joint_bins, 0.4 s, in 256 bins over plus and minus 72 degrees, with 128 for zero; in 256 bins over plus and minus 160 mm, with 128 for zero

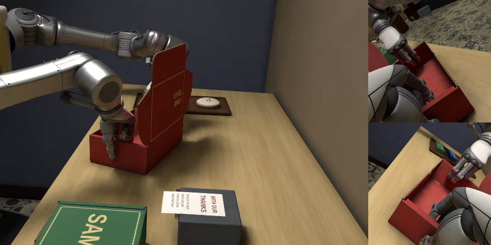R joints 66 55 -55 104 103 -67 -32, 622 -128 41, 0 -2 -100, 0 100 -2, 3, tips 17 40 134, 27 60 134, 6 59 132, -11 47 60. L joints 64 50 -49 100 105 -70 -38, 632 105 51, 0 -6 -100, 6 100 -6, 16, tips 16 -34 133, 25 -66 134, 7 -67 134, -11 -46 62. Torso joints 548. Base. Camera 1029 -963 473, -25 90 -35, 96 29 6

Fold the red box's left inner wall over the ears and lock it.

128 128 128 128 128 128 128 0 129 127 128 128 128 128 128 128 128 128 128 128 126 127 127 128 126 129 126 52 130 135 130 128 124 129 128 126 129 128 131 134 128 128 128 128
